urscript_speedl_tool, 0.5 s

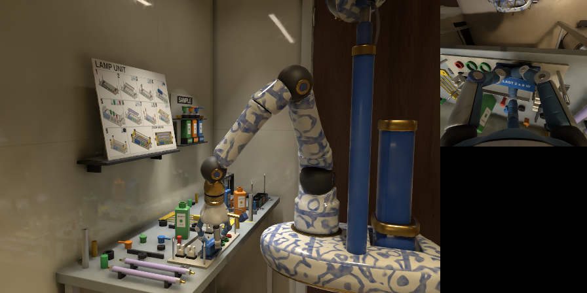R -13 387 1035, 2 96 28, -80 18 -57, 18, tips 0 -12 143, 6 -1 142, -29 15 147. Base. Camera 430, 0 8 100, 100 0 0

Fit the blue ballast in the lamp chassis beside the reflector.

speedl(in_tool([0.005, 0.004, 0.013, 0.06, -0.02, 0.01]), a=5)
rq_move(249)
set_thumb([0.000, 0.000, 0.000])
set_index([0.002, -0.004, -0.002])
set_middle([0.000, 0.001, 0.002])
set_base([0.000, 0.000, 0.000])
